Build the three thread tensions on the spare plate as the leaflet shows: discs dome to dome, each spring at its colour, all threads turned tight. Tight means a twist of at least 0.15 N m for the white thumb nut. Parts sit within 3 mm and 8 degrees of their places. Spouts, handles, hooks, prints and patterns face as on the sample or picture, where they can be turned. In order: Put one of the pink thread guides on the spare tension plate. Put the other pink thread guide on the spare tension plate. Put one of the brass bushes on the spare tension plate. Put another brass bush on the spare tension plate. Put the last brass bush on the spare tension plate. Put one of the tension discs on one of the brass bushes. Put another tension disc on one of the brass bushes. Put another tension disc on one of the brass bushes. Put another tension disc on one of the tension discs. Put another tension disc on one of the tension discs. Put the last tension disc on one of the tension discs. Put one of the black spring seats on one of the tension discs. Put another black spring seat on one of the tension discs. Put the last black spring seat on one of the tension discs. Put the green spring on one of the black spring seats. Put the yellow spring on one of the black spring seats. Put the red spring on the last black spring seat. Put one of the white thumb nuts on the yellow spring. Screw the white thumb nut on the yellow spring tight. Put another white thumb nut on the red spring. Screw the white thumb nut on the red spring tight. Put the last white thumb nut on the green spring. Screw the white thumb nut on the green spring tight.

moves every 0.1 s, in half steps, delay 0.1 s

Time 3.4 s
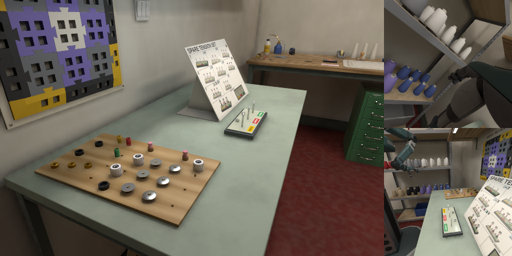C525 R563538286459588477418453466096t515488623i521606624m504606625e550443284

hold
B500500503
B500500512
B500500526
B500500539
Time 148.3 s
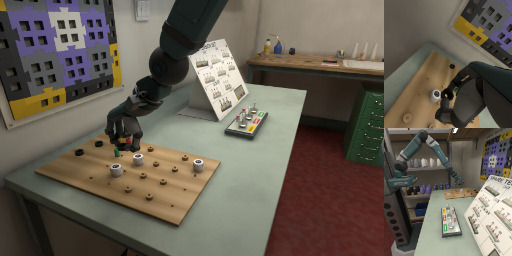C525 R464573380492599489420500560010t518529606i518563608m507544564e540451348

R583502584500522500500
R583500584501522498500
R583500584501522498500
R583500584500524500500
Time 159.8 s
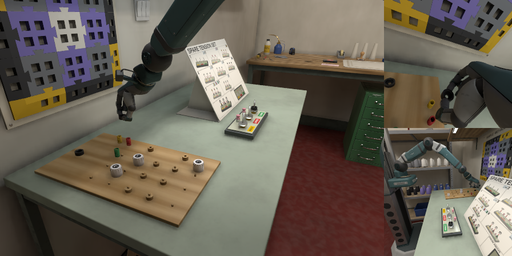C525 R453573423476596486448499585010t517529607i518563608m507544568e537467366

R608500536498516499500t500502499m500500499
R608500536500518500500m500500498
R608500534500518500500m500501498
R610500535498518499500m500501498
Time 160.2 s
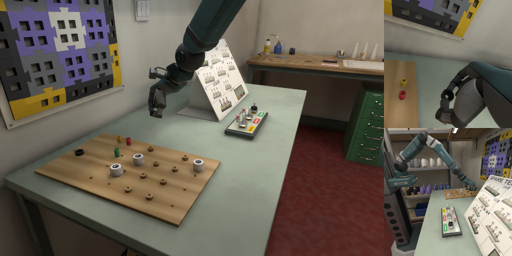C525 R475573430473596489459499591009t518529607i518563608m507544566e546459369

R608500534498518499500
R608500536500520500500
R609500537500520500500
R609502537500522500500
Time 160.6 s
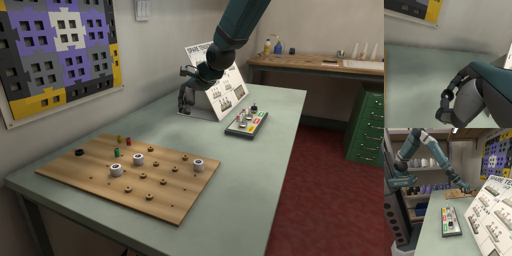C525 R498573437472596492473500596010t518529607i518563608m507545565e556454372

R608500539500522500500t500501499m500500501
R608500539500522500500i501497499
R607500540500522500500t500500499m500499502
R608500543500522500500
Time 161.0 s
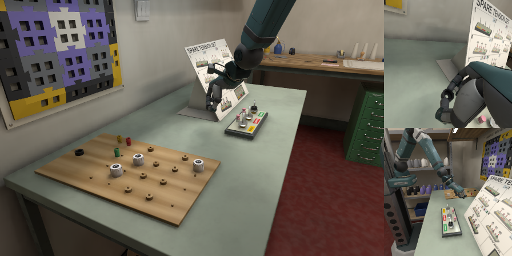C525 R519573445470595497489500599010t518529606i518563608m507544566e566452375

R607500545500522500500
R607500545498522499500m500500501
R603500545500522500500
R594500545500520500500
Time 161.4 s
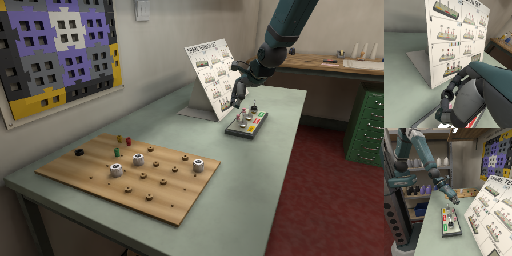C525 R541573455470595502505500600010t518528606i518563608m507544567e575451378

R573504534500516500500
R547506522500510500500
R524504510
R509502505
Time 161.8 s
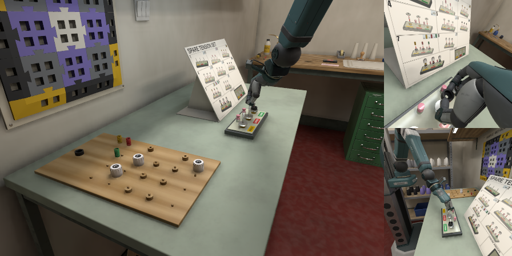C525 R551574460470595504513500599010t518528606i518563608m507544567e579452381

R504500502
hold
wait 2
R503506499
R503514499
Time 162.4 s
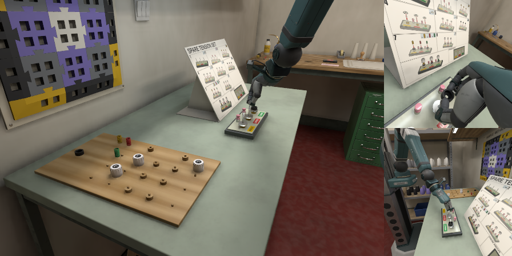C525 R552574460470595504513500599010t518528606i518563608m507544567e579452381

R500520500
R500524500
R500536500
R500546500
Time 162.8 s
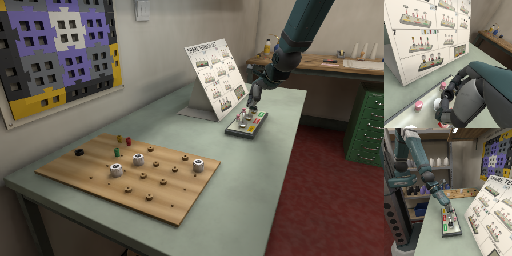C525 R552579460470595504513500599010t518528606i518563608m507544567e579456384

R500540500
R500526500i500498499
Ri500499500
Rt500499500i500501500
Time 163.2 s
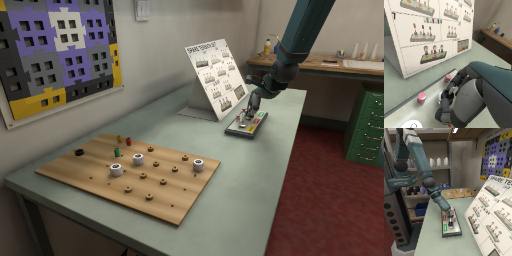C525 R552586460470595504513500599010t518528606i518563608m507544567e578460387

Rt500496500i500503500
Rt500495501i500504500
Rt500496500
Rt499500500i500503500
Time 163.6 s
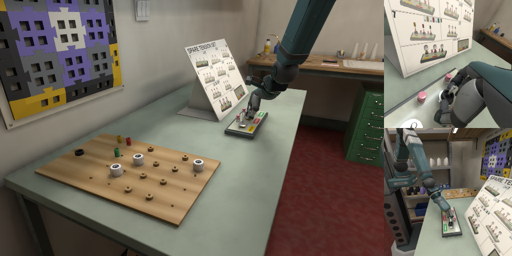C525 R552586460470595504513500599016t518524607i518566608m507544567e578460387

Ri499502500m500500503
Rm500500505
Rm500500505
hold
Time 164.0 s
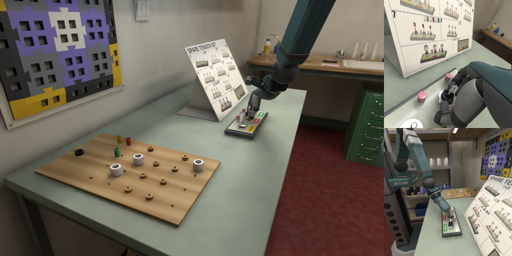C525 R552586460470595504513500599016t517525606i517569608m507544571e578460387

hold
R500484500m500500501
R500464500t500498500i500502500
R493434496
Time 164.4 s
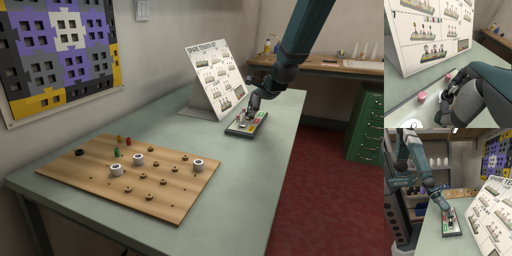C525 R552584460470595504513500599016t517525606i517569608m507544573e578458385

R479418489500496500500t500499500
R445440476500488500500
R411476463500480500500
R394498456498478499500
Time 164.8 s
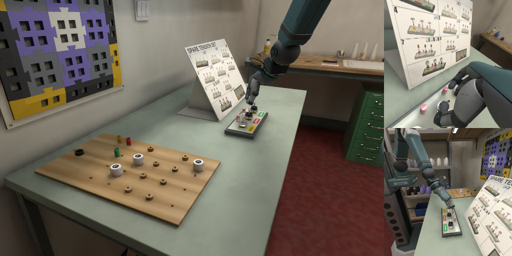C525 R544571456470595503507499600019t517523606i517571608m507544574e576450377

R391502454498476499500
R390502451500476500500
R390504451500476500500
R390502451500476500500
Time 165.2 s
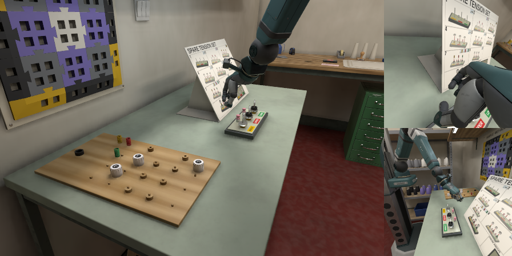C525 R522571447471596497490500600019t517523606i517571608m507544574e566451374

R390502451500476500500
R390502451500478500500
R390502451500478500500
R390502451500478500500
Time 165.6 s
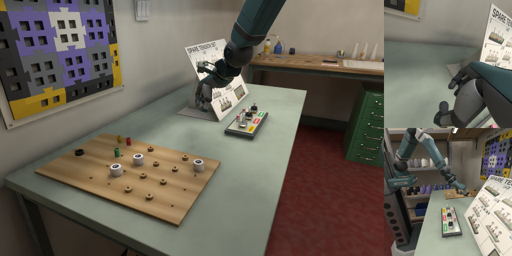C525 R500572437472596492474500596019t517523606i517571608m507544574e556453370

R388502450500478500500
R390502451500480500500
R392502452500480500500
R393502451500480500500
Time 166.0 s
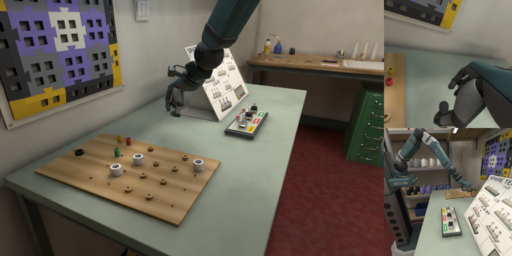C525 R478572427474596488459500591019t517523606i517571608m507544574e546458367

R391502450502480501500
R391500450502482501500
R393502451500482500500
R393502451500482500500
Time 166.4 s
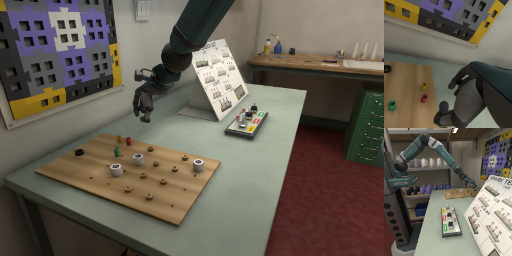C525 R455573417477596485446500584019t517523606i517571608m507544574e537465363

R392502452502484501500
R392504452502484501500
R396512452500486500500
R411538458500488500500
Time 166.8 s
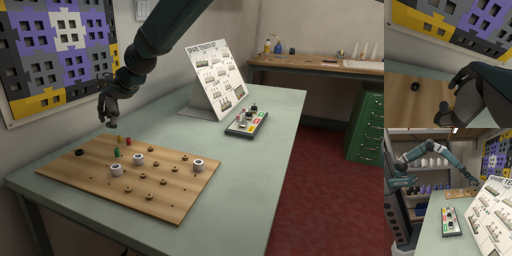C525 R433573407479596482436500577019t517523606i517571608m507544574e527477359

R431560468502490501500
R460562481
R484546492
R498524499
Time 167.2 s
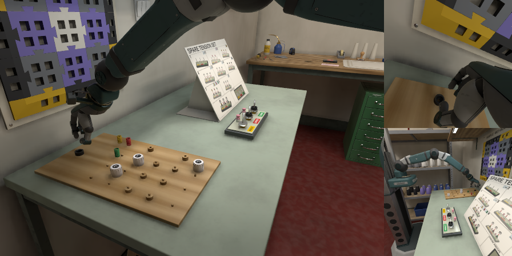C525 R421584402481596481432501573019t517523606i517571608m507544574e521491358

hold
R502502501
hold
R500500500500500500500
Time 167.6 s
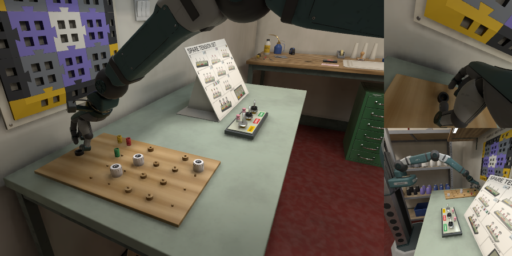C525 R421586402480596481432500573019t517523606i517571608m507544574e521492358

R500500500
R499504502
R495512504
R491520504
R490526506
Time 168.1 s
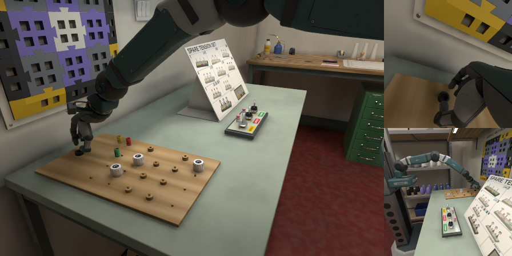C525 R420588402480596481432500573019t517523606i517571608m507544574e520495358

R494526503
R497522501
R500514500
hold
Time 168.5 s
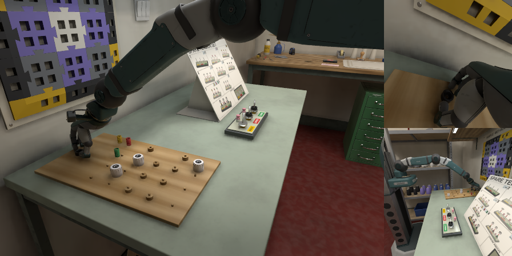C525 R419593403480596482432500573019t517523606i517570608m507544574e519500359

hold
R500504500t500505500i500495500
hold
Ri500495500
Ri501495500
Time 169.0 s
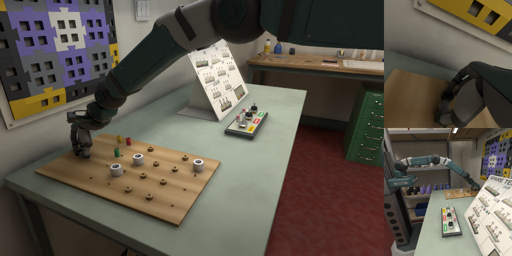C525 R419593403480596482432500573014t517526606i517566608m507544574e519500359

Rt500502500i501495500
Rt500502500i501495500
Rt500500499i500499499
Rt500502499i500498498m500500497
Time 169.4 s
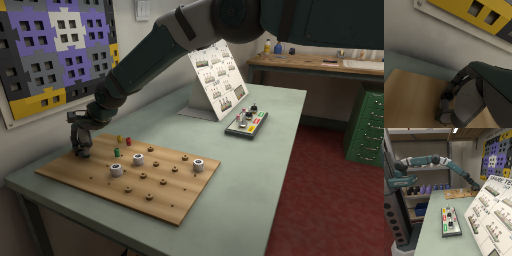C525 R419593403480596481432500573011t518527606i518562608m507544574e519500359

hold
Rt500504499i500496499m500500497
Rt500503499m500500497
hold
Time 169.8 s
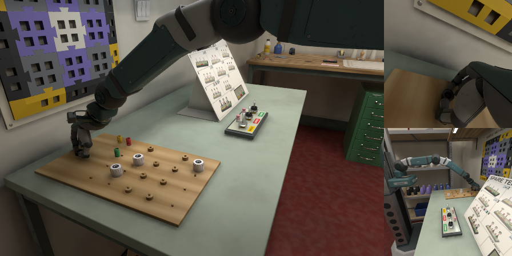C525 R419593403480596482432500573010t518529606i518563608m507544570e519500359

Rm500500497
R500500500
R500488500m500500497
R502468501t499501499
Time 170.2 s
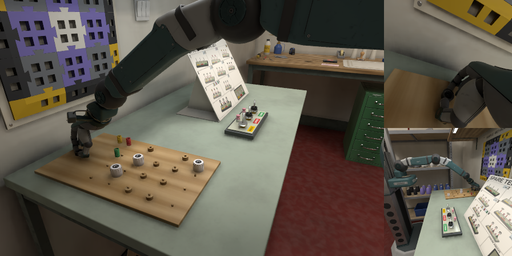C525 R419592403480596481432500573009t518529606i518563608m507544567e520499359

R505436503t499500499i501497498m500500499
R515414506500502500500m500500501
R543418513500506500500m500500502
R572438522500510500500i500497499
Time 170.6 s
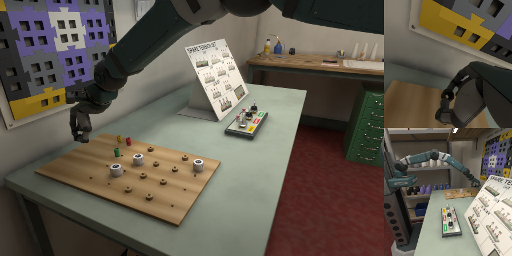C525 R423577404479596482433500574010t518528606i518563608m507544567e523484358

R593466529498512499500
R604488534498514499500
R606500535500514500500t500501500i501496499
R606502535499516502500t500502500m500500499
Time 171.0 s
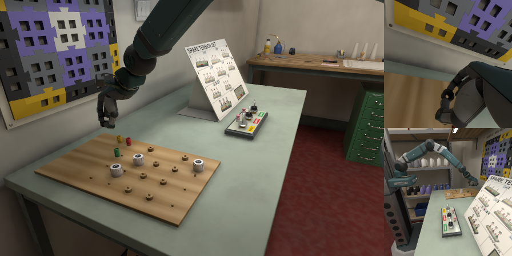C525 R443573411477596484441499580010t518528606i518563608m507544567e533468361

R609502534497518501500t500502499i501496498m500500498
R608500536498518499500
R608500536498518499500
R608500536500518500500m500501499
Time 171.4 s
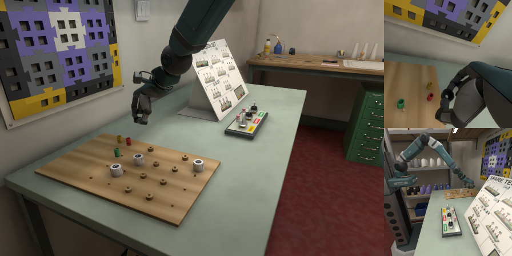C525 R465573418474595486452500588010t518529606i518563608m507544566e542459364

R608502536500518500500
R608502536500520500500
R608500536497522501500
R608500536497522501500
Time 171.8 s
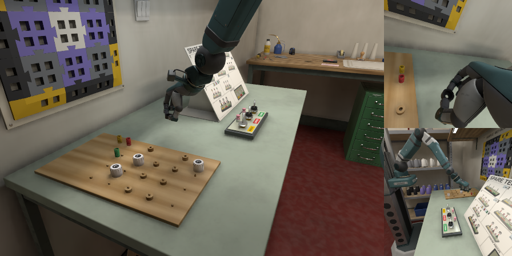C525 R488573425471595489465500594010t518529606i518563608m507545565e552453367

R609500537500522500500
R609500537500522500500
R610500535500522500500
R610500535500524500500
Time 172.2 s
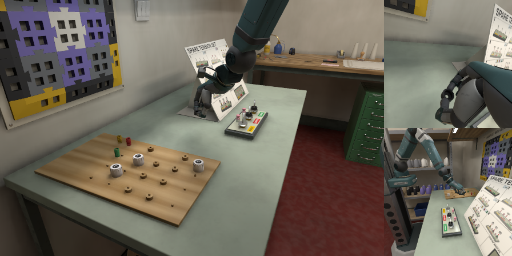C525 R510573432469595494481500598010t518529606i518563608m507545565e561449370

R610502535500524500500
R609500537500524500500
R606500535500524500500
R599500531499524502500
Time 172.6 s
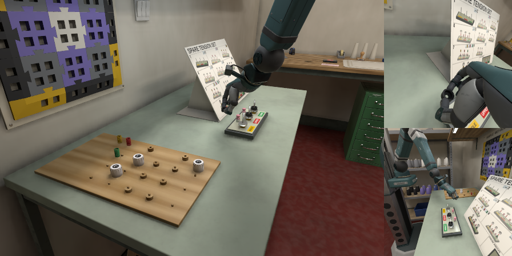C525 R532573440467594499498500600010t518529606i518563608m507545565e571447373

R577504525500518500500
R550506517500512500500
R525504509t499500500i500497499m500499501
Rm500499502
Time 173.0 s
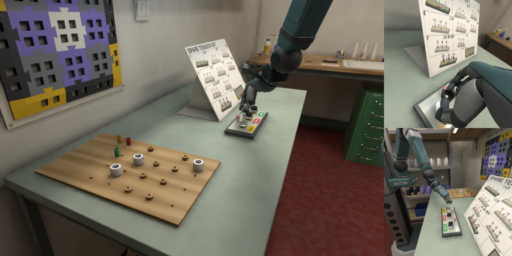C525 R543574443466594502508500600010t518529606i518563608m507545565e575447375

R504500502
Rt500501499m500500502
hold
hold
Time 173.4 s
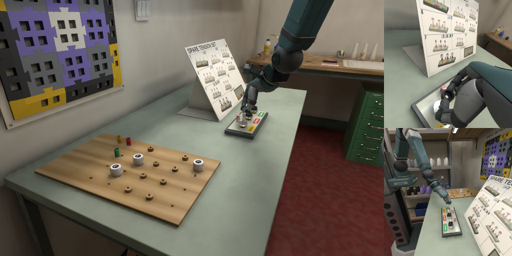C525 R543574443467594502508500600010t517528606i518563608m507544567e575448375

R500506500
R500514500
R500522500
R500526500
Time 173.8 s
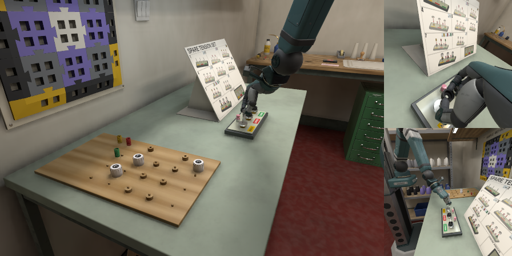C525 R543577443467594502508500600010t517528606i518563608m507544568e575449376

R500534500
R501544498
R501538498
R500526500i500498499
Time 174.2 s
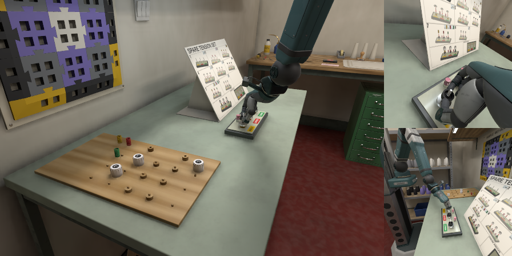C525 R543584443467594502508500600010t517528606i518563608m507544568e573455381

Ri500499500
Rt500499500i500501500
Rt500496500i500503500
R500502500t499495501i499504500
